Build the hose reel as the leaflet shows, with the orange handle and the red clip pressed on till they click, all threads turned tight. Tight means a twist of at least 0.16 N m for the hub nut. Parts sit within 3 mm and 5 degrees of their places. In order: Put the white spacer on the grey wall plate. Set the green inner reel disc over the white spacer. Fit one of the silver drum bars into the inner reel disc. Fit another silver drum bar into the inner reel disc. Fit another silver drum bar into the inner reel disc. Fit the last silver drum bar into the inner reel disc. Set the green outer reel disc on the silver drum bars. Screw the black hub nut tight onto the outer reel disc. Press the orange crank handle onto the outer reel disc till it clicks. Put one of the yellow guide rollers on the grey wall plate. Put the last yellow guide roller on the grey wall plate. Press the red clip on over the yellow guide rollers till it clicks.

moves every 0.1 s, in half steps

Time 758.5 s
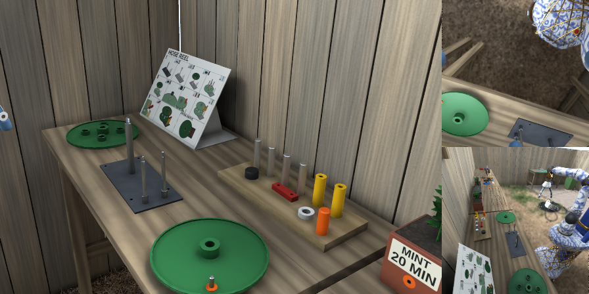C525 R400564395500600500458500591142t500418647i571541647m429541647e326508429

hold
R500498500
R503494504498500498500
R509488509496500499500
R514480516496500497500e507498519
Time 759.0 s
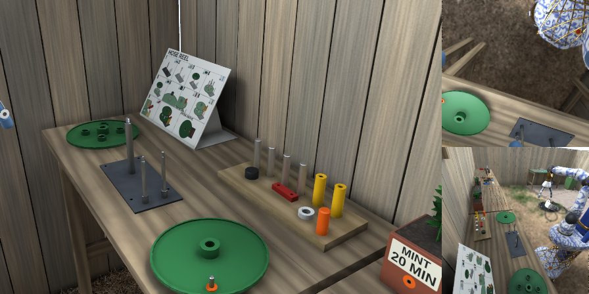C525 R400564396501600499458501591142t500418647i571541647m429541647e326508430

R521474523493500495500e507498525
R524472527491502495500e512498529
R531474534490502497500e518498532
R538478539490500497500
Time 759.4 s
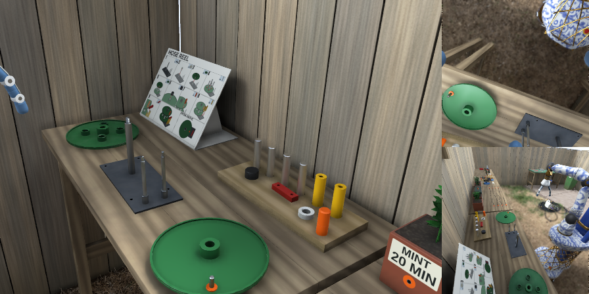C525 R405558401504600493459508591142t500418647i571541647m429541647e329508436

R542486543492500499500
R546494542496500501500e540504527
R550504542e542506515
R549512538500498502500e545508506
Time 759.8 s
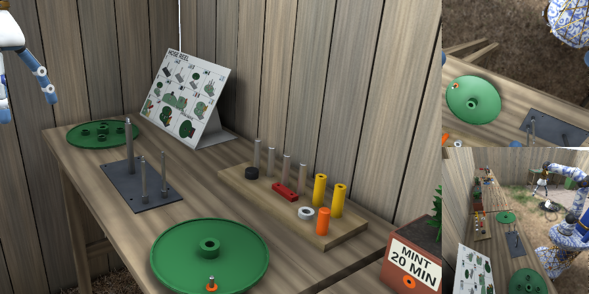C525 R416556411503599488459513590142t500418647i571541647m429541647e337509442

R549518538503498504500e544510500
R545522532506500503500e542510494
R540522525510500501500e537510489
R533520522510500501500e530510484
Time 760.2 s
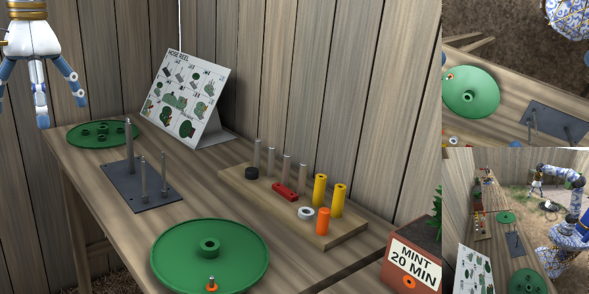C525 R426561418501600492458508590142t500418647i571541647m429541647e347511441

R526518517510500501500e526508480
R522514511510500501500e520506483
R515508508508500499500e514506486
R509506505506500499500e507504491
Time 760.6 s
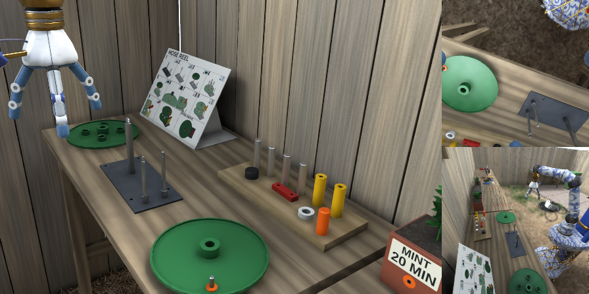C525 R431564421500600498458502591142t500418647i571541647m429541647e352513437

hold
hold
hold
R500494500
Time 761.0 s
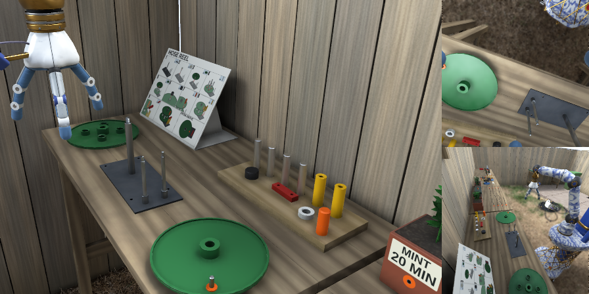C525 R432564422500600500458500591142t500418647i571541647m429541647e352513437

R500482500e500482500
R500468500e500464500
R500456500e502458500
R500450500e502460500
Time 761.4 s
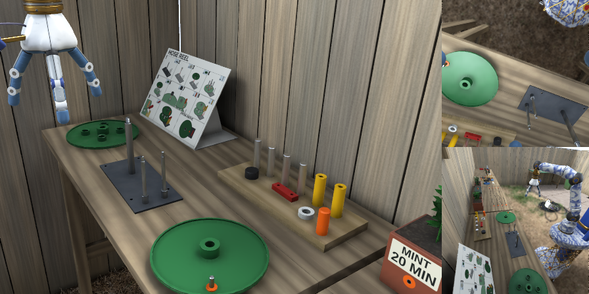C525 R432556422500600500458500591142t500418647i571541647m429541647e352507437

R500454500e502460500
R500458500e502460500
R500460500e502460500
R500462500e500460498
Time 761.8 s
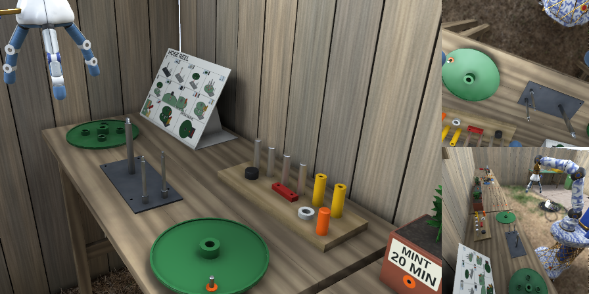C525 R432547422500600500458500591142t500418647i571541647m429541647e352498437

R500466500e500460500
R500478500e498464500
R500492500
hold
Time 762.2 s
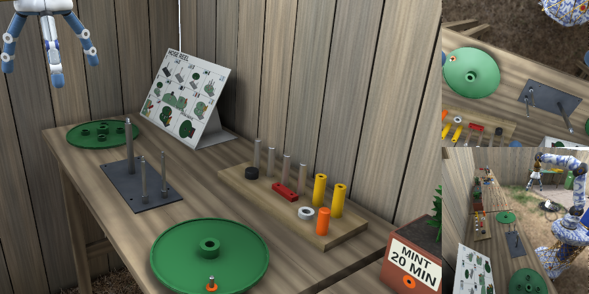C525 R432543422500600500458500591142t500418647i571541647m429541647e352491436

hold
hold
hold
B501499500
B505496501
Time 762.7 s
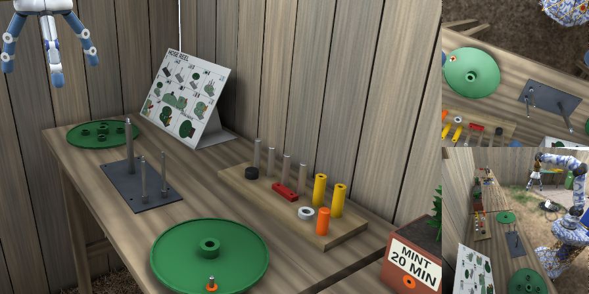C525 R432543422500600500458500591142t500418647i571541647m429541647e352491436

B511491503
B517486506
B523481508
B528477509
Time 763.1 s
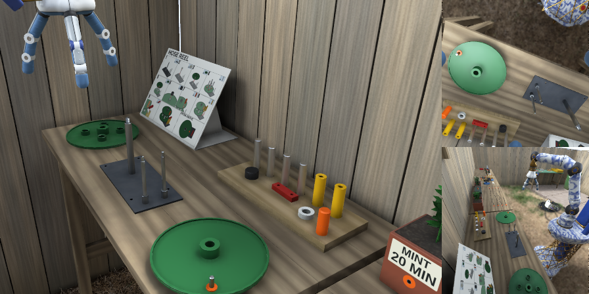C525 R443543421500600500456500590142t500418647i571541647m429541647e361491435

B532473510
B537469511
B540467512
B542465513
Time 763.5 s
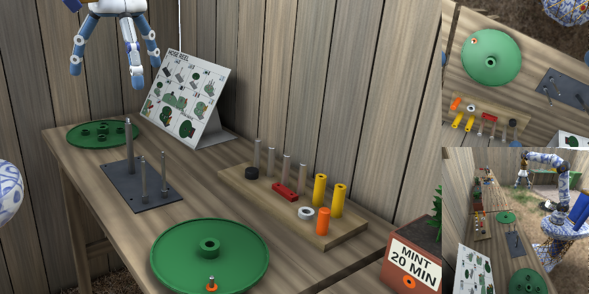C525 R465543421500600500453500588142t500418647i571541647m429541647e381491431

B543465513
B545464514
B545464514
B543464513
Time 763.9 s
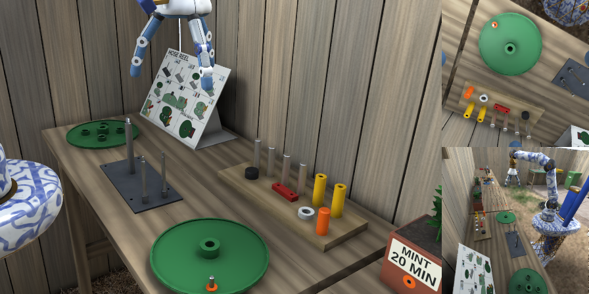C525 R490543421500600500449500586142t500418647i571541647m429541647e406491429

B540466512
B537469511
B534472511
B529476509
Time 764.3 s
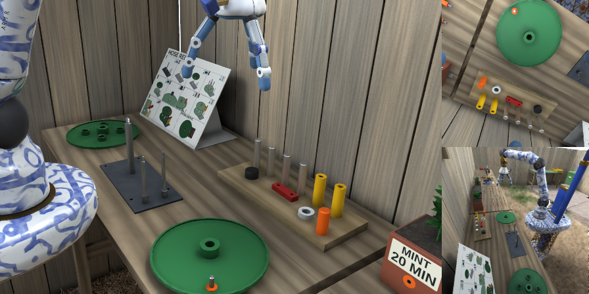C525 R511543423500600500446500584142t500418647i571541647m429541647e428491427

B524480507
B519485506
B512490504
B506495502
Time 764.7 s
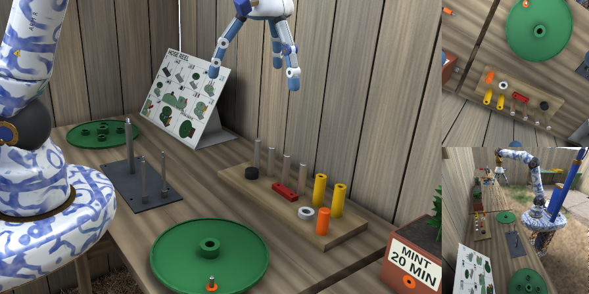C525 R520543423500600500445500584142t500418647i571541647m429541647e439491426

hold
hold
hold
hold
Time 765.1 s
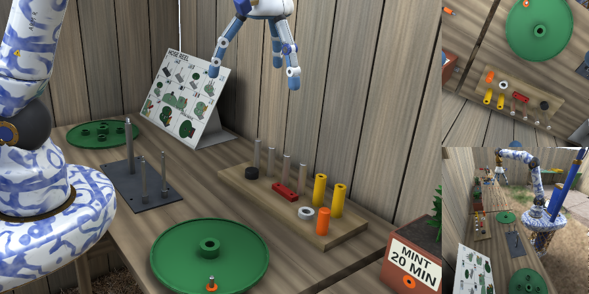C525 R520543423500600500445500584142t500418647i571541647m429541647e439491426

R510510511500496500500
R519522522500494500500
R529542532500490500500
R536562540500488500500t500503500i498499500m502499500
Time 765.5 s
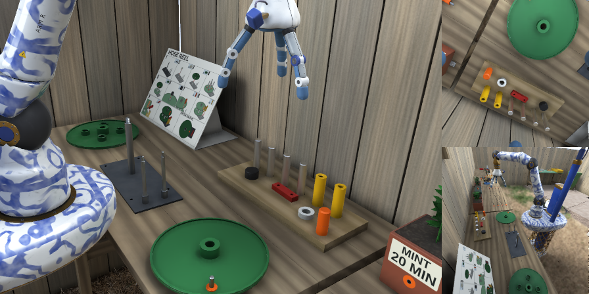C525 R525550429500600500440500580142t500418647i571541647m429541647e443493427

R538574543500486500500t500508500i493496500m507496500
R538578543500486498500t500512500i490494500m510494500
R538578545500486498500t500510500i491495500m509495500
R536580546500486500500t500508500i491495500m509495500
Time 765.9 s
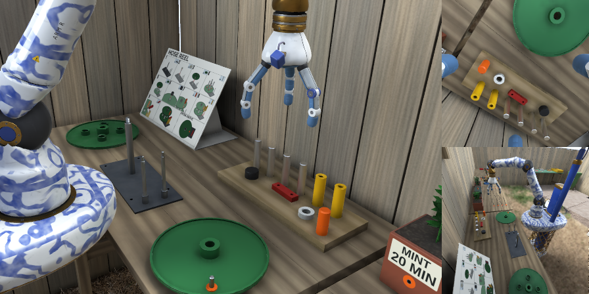C525 R533567439499600500432500573122t500431647i560534647m440535647e451497430

R538582543502486500500t500506500i491495500m509495500
R538582541502488498500t500505500i491495500m509495500
R536582542500488498500t500506500i491495500m509495500
R536580542500488498500t500507500i491495500m509495500
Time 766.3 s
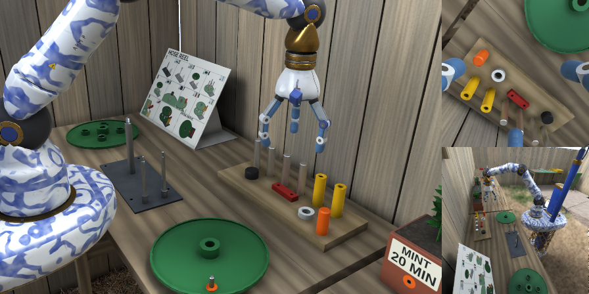C525 R542586448499600500425500566100t500439647i549528647m451528647e462505433

R536582542500488498500t500507500i491495500m509494500
R534584540500486498500t500508500i490494500m510494500
R534582540502488498500t500508500i490494500m510494500
R534584540502488498500t500508500i490494500m510494500
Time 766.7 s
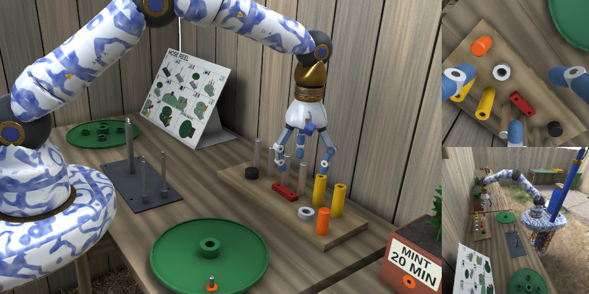C525 R549605457500600500419500559076t500449647i537522647m463521647e473515437

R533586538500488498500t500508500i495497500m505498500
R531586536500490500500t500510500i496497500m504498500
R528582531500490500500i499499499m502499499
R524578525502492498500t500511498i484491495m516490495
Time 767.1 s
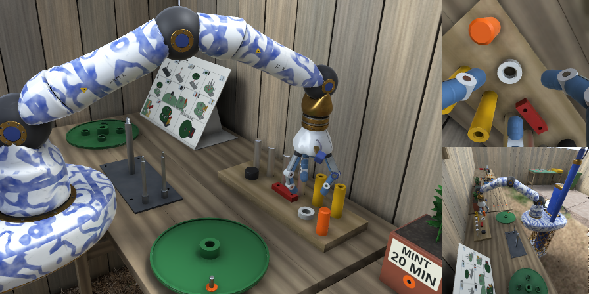C525 R555622464499600500415499553063t500458647i533519647m467519647e482531442

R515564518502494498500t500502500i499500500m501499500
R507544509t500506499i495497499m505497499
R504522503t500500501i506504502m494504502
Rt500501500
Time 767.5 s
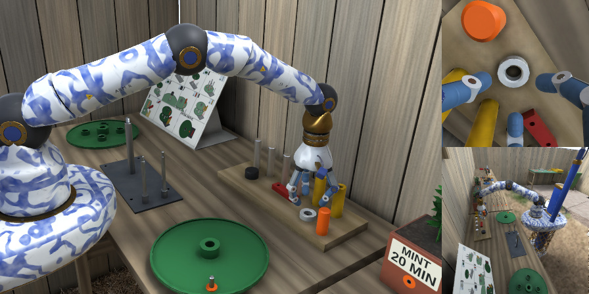C525 R557633467499600500414499550052t500464647i529517646m472516646e486538444

hold
hold
hold
hold
R499486496500496500500
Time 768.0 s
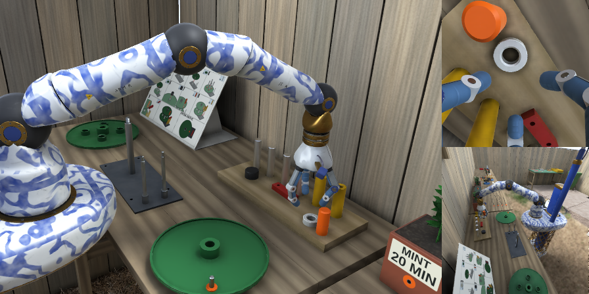C525 R557632467500600500414500550056t500464646i531518647m469518647e486538444

R501474490500490500500
R504476481500484500500
R505488475500478500500
R505500475500474500500
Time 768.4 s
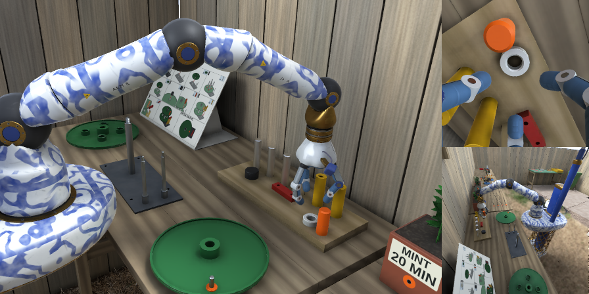C525 R558628463500600500408500539056t500464646i531518647m469518647e485536441

R505510475500476500500
R504518481500484500500
R503522490500490500500
R501516496
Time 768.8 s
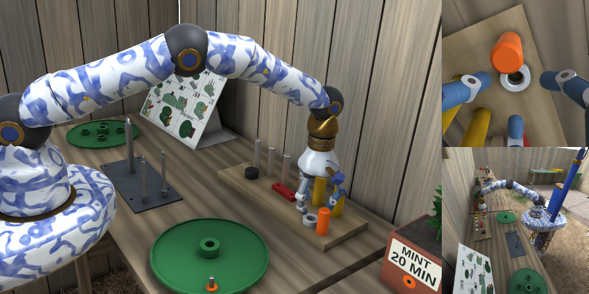C525 R559632459500600501403500526056t500464646i531518647m469518647e486537438

hold
hold
hold
R498512500
R498524500t500503500i497498500m503498500
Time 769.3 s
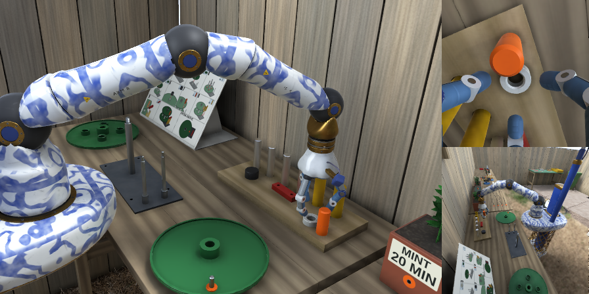C525 R559634459500600501403500526056t500464646i531518647m469518647e487538438

R500530500t500508500i493495500m508496500
R500532500t500512500i489494500m511494500
R500528500t500511500i490494500m510494500
R500520500t500503499i495497498m505497498
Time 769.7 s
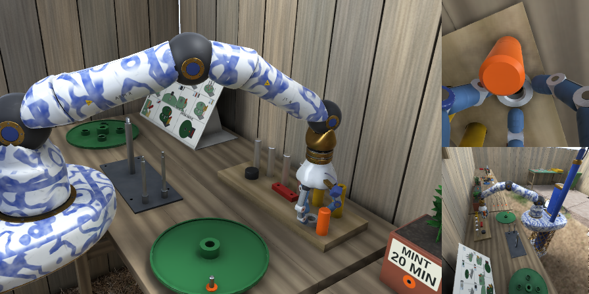C525 R559640459500600501404500526038t500474647i523514647m477514647e488542438

R500510500t500505498i493496497m507495497
hold
hold
Rt500506498i492495497m508495497
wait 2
